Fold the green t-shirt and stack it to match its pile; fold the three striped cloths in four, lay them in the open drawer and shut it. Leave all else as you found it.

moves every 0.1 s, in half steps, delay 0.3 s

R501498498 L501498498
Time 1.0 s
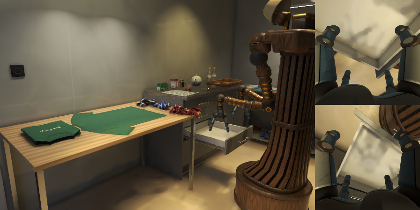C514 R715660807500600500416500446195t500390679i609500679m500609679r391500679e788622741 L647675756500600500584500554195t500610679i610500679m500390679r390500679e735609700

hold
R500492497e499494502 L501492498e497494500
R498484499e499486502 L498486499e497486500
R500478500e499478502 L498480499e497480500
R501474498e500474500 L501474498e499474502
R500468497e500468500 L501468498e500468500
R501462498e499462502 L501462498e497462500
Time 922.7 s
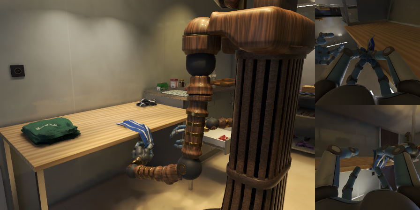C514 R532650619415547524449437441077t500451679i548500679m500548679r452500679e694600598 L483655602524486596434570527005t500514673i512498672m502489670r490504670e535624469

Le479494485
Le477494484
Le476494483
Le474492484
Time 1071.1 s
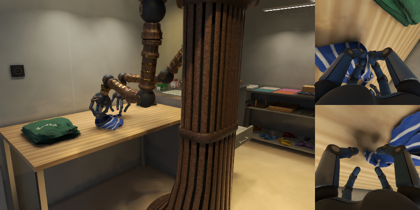C514 R419619705485599503408487464079t500451679i549500679m500550679r451500679e517542645 L390612639462591517412471462001t500512675i511502673m502491672r490502673e484563549

R524474512i499500500m500499500
R522468503502504501500
R521466498503506502500t500504499i495500499m500495499r505500499
R521466498502506501500t500502500i498500500m500498500r502500500
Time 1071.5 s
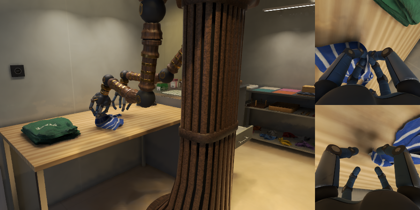C514 R424616710487599500407488465079t500451679i549500679m500549679r451500679e517541647 L390612639462591517412471462001t500512675i511502673m502491672r490502673e484563549

R521466498500504503500t500503499i495500499m500495499r504500499
R520466499502504504500t500501500i500500501m500500501r500500501
R520466499503504502500t500502499i497500499m500496499r503500499
R521466498503504502500t500501501i500500501m500500501r500500501
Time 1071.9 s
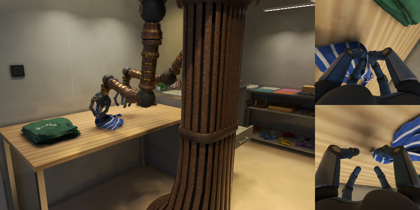C514 R429608711485599502406487468073t500454679i546500678m500546679r454500678e521545645 L390611639462591517412471462001t500512675i511502673m502491672r490502673e484563549

R521466498502504504500t500501500i496500499m500496499r503500499
R520470499500504503500t500505499i491500498m500492498r508500498
R512480501t500500501i501500500m500501500r500500501
R506492499t500499501r498500501
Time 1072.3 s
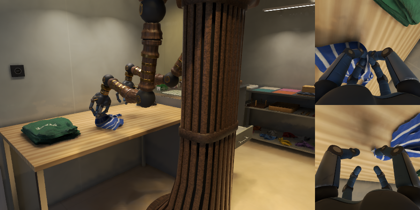C514 R433600711482598505406485471069t500455678i544500679m500544679r455500678e526548643 L390612639462591517412471462001t500512675i511502673m502491672r490502673e484563549

hold
Rt500499500
hold
hold
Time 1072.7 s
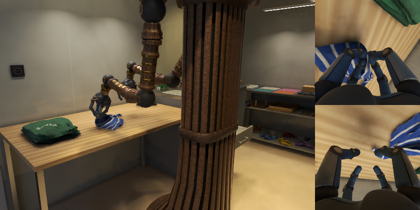C514 R435597711481598505405484472067t500456679i543500678m500543678r457500679e527549642 L390611639462591517412471462001t500512675i511502673m502491672r490502673e484563549

R502502477i499500500 L499500502498500496500
R504504453500498500500t500501500i501500500 L493502503497500493500
R505506447501496498500t500504499i496500499m500495499r505500499 L492504501496498492500
R505504447t500502500i498500500m500498500r502500500 L492504501496498492500
R504506446498498499500t500503499i495500499m500495499r505500499 L492504504496500492500
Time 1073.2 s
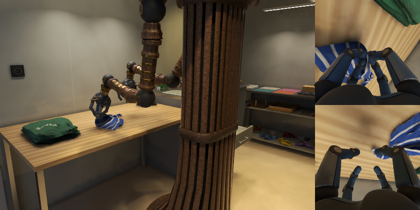C514 R435597709481598505405484472069t500455679i544500679m500544679r456500679e528550641 L390612640464592516412472462001t500512675i511502673m502491672r490502673e484563550

R503506448498496499500t500500501i500500501m500500501r500500501 L492504504496500492500
R505506447 L493504503497498490500
R505504447498496499500t500500501i500500501m500501501 L492502504499498492500
R504504446t500501500 L493504503497500493500
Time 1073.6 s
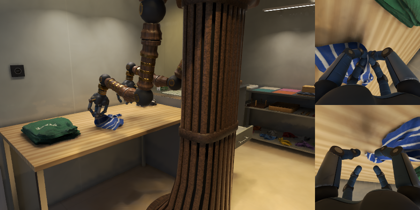C514 R436599697482598505406485470064t500458679i542500678m500542678r458500678e532553636 L388613640469594513411476462001t500512675i511502673m502491672r490502673e481561555

R504506449498496499500i499500500m500499500r502500500 L493504503496500492500
R504504449i499500500 L493504503496498492500
R505506447498498499500t500501500 L492502504497498493500
R505506447498496499500i498500500m500498500 L493504503496498492500
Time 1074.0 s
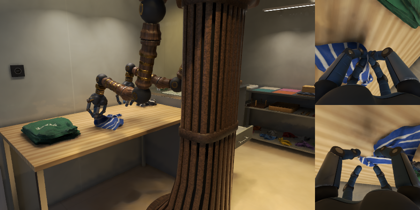C514 R436600685483598505407485468064t500459679i542500679m500542679r458500679e537555632 L386615641475596511410481462001t500512675i511502673m502491672r490503673e478560560

R503504448i499500500m500499500 L492504501496498492500
R496508450500498497500 L492502504497500490500
R488512452500498497500 L493504503497500490500
R485512452500498497500e486496485 L493504503497500490500
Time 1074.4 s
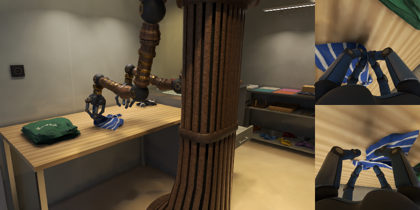C514 R437601674483599503407486465062t500460679i541500679m500541679r460500679e540557628 L384616642481598508409485461001t500513675i511502673m502492672r490503673e474557565

R485512452498498496500 L493504503496500488500
R486512451498498496500 L493502503496500488500
R486512454500498497500t500501500i499500500m500499500 L496504502498500489500
R486512454500498497500 L495504504498500489500t500477483
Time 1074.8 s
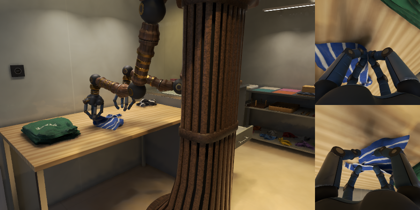C514 R435604663486599503408488464061t500460679i540500679m500540679r460500679e540558625 L382618642488599506408491461001t500513675i510502673m502492672r490503674e470555570

R486510454498498496500 L493502503495500489500m498530476
R486512451498498496500 L493502503495502489500
R486512451500498497500 L493504503498502489500
R486512454500498497500 L494504501498500489500
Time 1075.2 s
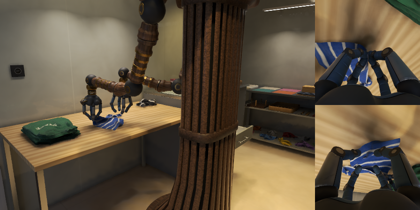C514 R431607652488599502408490463060t500460679i539500679m500540679r460500679e538557623 L381619643497600504408499461001t500513675i510502673m502492672r490503674e465551575

R486512454497498498500 L496502502497500490500
R486512454497498498500 L495504504497500490500
R487510456500498497500 L495502504497500490500
R492504473 L499500502497500493500
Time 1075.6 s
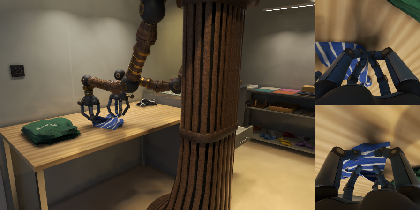C514 R427610642492600502408493462059t500461679i539500679m500539679r460500679e535556621 L379620644506600501408506462001t500513675i510502672m502492672r490503674e459547580

Le481492499
L503496500
R504500501r501500500 Le484498491
R497504483498500499500 L500500503500500497500
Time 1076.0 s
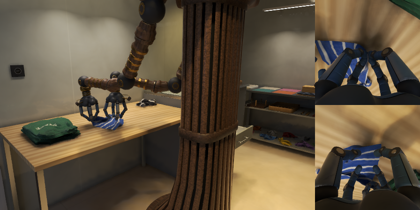C514 R424613633494600501408495460059t500461679i539500679m500539679r460500679e532554619 L378621644513599499408512461001t500513675i510502672m502492672r490503674e454543584

R491508464500498497500 L496504502499500492500e463476508
R492506470 L496502502499500492500
hold
hold
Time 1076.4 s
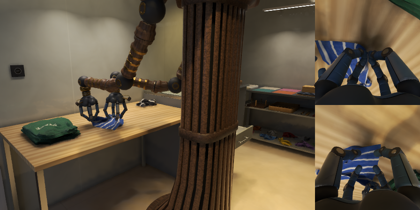C514 R425613632494600500408495460059t500461679i539500679m500539679r460500679e532554619 L378621644513599498409511461001t500513675i510502672m502492672r490503674e451543582

hold
hold
hold
R500500500
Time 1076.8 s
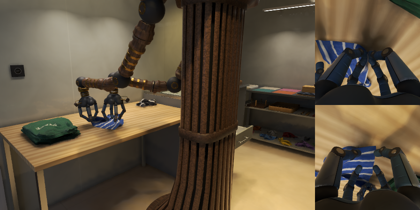C514 R423614627495600501409496459059t500461679i539500679m500539679r461500679e530554617 L377622645517598498409515461001t500513675i510502672m502492672r490503674e447540582

R500498500 L503496500
hold
L504496498
hold
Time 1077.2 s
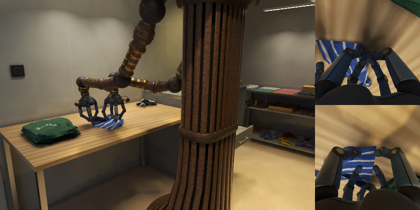C514 R423615628495600500409496460059t500461679i539500679m500539679r461500679e530554618 L377622645517598498409515461001t500513675i510502672m502492672r490503674e448540582

hold
R500510500498500499500 L501498498506500495500
R500520500500498497500 L498496499511498488500
R500524500500498497500 L497496498512498486500
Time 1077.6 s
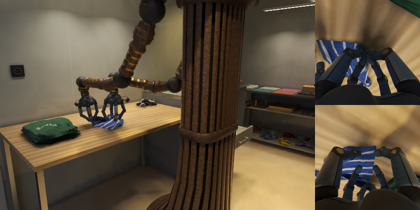C514 R423614628495600500409496460059t500461679i539500679m500539679r461500679e530554618 L377622644517598498409515461001t500513675i510502672m502492672r490503674e448541582

R498524499500498497500 L498496499513500489500
R500524500500498497500 L501496498507500493500
R502522501501498498500
R500522500501498498500
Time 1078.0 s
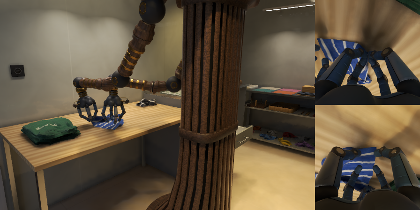C514 R422618628497600500409497459059t500461679i539500679m500539679r461500679e529553618 L377622645524597504411524462001t500513675i510502672m502492672r490503674e445539582

R500522500500498497500
R502518501
R503516500
R503516500
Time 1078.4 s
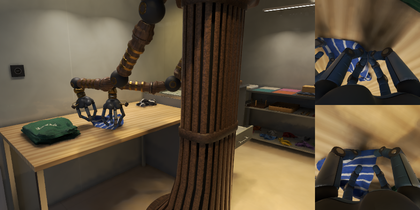C514 R422624628499600500410499457059t500461679i539500679m500539679r461500679e527552618 L377621645527596508411528463001t500513675i510502672m502492672r490503674e444539581

R503514500
R503508500
hold
hold
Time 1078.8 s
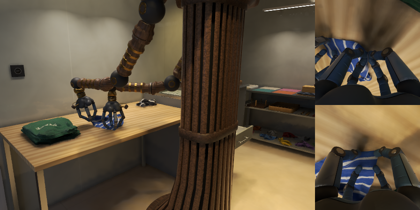C514 R421628628500600500410500457059t500461679i539500679m500539679r461500679e526551618 L377621644527596508411528463001t500513675i510502672m502492672r490503674e444539581

R503506500
R503508500
R504508501
Rt500501500
Ri501501501
Rt500501499
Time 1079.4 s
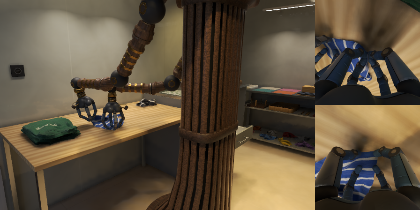C514 R421629627500600499410500457058t500461679i538499678m500538679r461500679e525551618 L377621644527596508411528463001t500513675i510502672m502492672r490503674e444539581

Rt500504500i499501501m500498501r504500500
Rt500506500i493501501m500496501r506500500
Ri491501501m500495500
Rt500506500i496501501m500495500r506500500
Ri496500500m500495500r505500500
Rt500501499i499500500m500499500r502500499
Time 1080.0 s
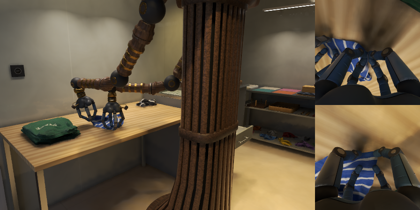C514 R421629627500600499410499457053t500464679i537499679m500537679r464500679e525551618 L377621644527596508411528463001t500513675i510502672m502492672r490503674e444539581

Rt500512495i483500493m500483493r517500492
Rt500521489i471500484m500471484r530500483
Rt500520490i472500485m500472485
Rt500509495i487500493m500487493r513500493
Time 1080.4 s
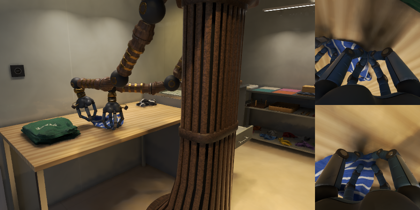C514 R421629627500600499410499457042t500470679i530500678m500531679r469500679e525551618 L377621644527596508411528463001t500513675i510502672m502492672r490503674e444539581

Rt500506497i489499494m501489494r511502495
Rt500515491i477499484m501476484r523502485
Rt500518488i473499480m501472480r527502481
Rt500519488i472499480m501472480
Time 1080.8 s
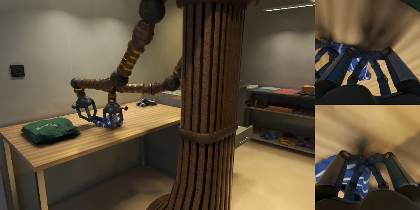C514 R421631628500600500410500457013t500483673i513501671m499516672r485498671e525551618 L377621644527596508411528463001t500513675i510502672m502492672r490503674e444539581

Rm501472480r527502481
Rr527502480
Rt500519487r528502480
Ri472499479m501471479
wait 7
R503494500
R503488500
R503484500
R503482500
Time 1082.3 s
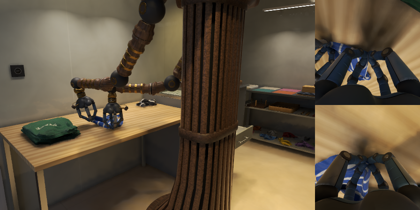C514 R421630628500600500410500457012t500484673i513501671m499515672r486498672e526551618 L377621644527596508411528463001t500513675i510502672m502492672r490503674e444539581

R503482500
R503484500
R503490500
hold
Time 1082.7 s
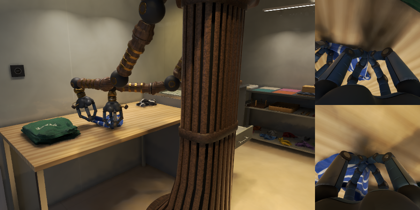C514 R421628628500600500410500457012t500484673i513501671m499515672r486498672e526551618 L377621644527596508411528463001t500513675i510502672m502492672r490503674e444539581

hold
R507484500502498504500 L506484499497486500500
R510472503503498507500 L510472497496474499500
R512468501501498508500t500520487 L512468496496470499500
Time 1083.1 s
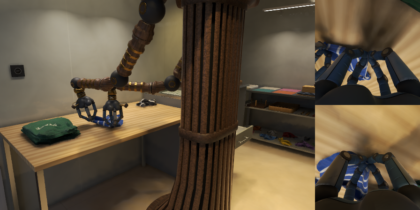C514 R421626627500600500410500457012t500484673i513501671m499515672r486498672e526551618 L377621644527596508411528463001t500513675i510502672m502492672r490503674e444539581

R512468501501498508500 L511468498496468499500
R510468500501498508500r528502479 L511470498495470497500
R509468501501496508500i471499479m501471479 L510470497495470497500
R509468501503496507500r529502479 L508468499494470498500
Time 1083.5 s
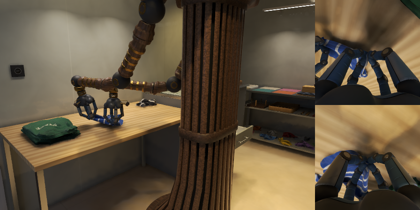C514 R423621628496600501410497456012t500484673i513501671m499515672r486498672e530554618 L378617644525596510419527448001t500513675i510502673m501492672r490503674e448542580

R510468503503498507500 L511468498495470497500
R517470507503494507500i471499478m501470478 L515472496498470496500
R522472513507492505500t500521486r529502478 L519474494500470497500
R523474516508490503500i470499478 L520474497501470498500
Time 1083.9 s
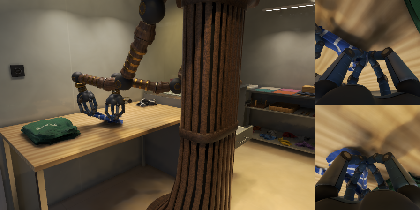C514 R424614628489599502412492453011t500484674i513501672m499515672r486498672e535556618 L379610644524596512434525429001t500513675i510502673m501492672r490503674e451544580

R522474518507490505500 L520476497502470497500
R522472518507490505500 L520476497501470496500
R523472516509488504500 L520476497501470496500
R523472516508488506500 L520476497502470497500
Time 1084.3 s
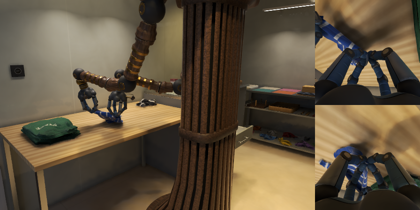C514 R428608631485599505415490448011t500484674i513501672m499515672r486498672e541558619 L383604643522596517453526416001t500513675i510502673m501492672r490503674e457547578

R526474516507490505500r530502478 L521474495502470497500
R523474516508490503500 L521474495501470496500e523508499
R523474516509490504500 L520476497501470496500
R523474516508490506500 L520478497502470497500
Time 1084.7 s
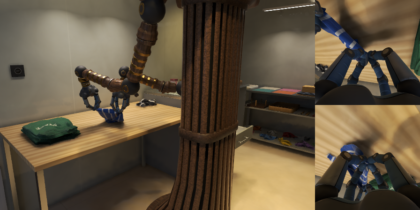C514 R432602635480598509421490440011t500484674i513501672m499515672r486498672e547560619 L386599643520595524475528407001t500513675i510501672m501492672r490504674e462550575

R523472516507490505500 L520476497501470498500
R523472516507490505500 L521474498500472497500
R523472516508490506500 L520474497501470496500
R524474517509490504500 L520474497502470497500
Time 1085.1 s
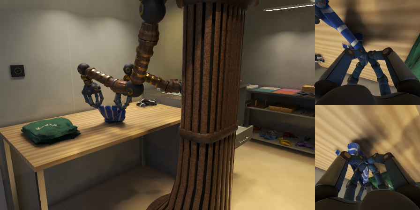C514 R436597638476596513425491434011t500484674i513501672m499515673r486498672e552562619 L390595642517594528496529405002t500513675i510501672m500492672r490504674e468553573

R523474519508490503500 L520476497502470497500
R521472519513488499500 L521476495506472492500
R518474523516486494500 L524474497511474488500
R515474523517486493500 L525474496511474488500
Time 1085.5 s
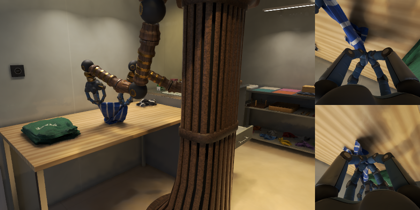C514 R441590643471594517432492427012t500484674i513501672m499515673r486498672e558563619 L394588641511594533521530407002t500513675i510501672m500491672r490504674e473555570

R515472523518486496500 L525474496511476488500
R517472524518486496500 L525474496512476486500
R517472524519486494500 L527474497512474486500
R517472524519488494500 L527476497512474486500
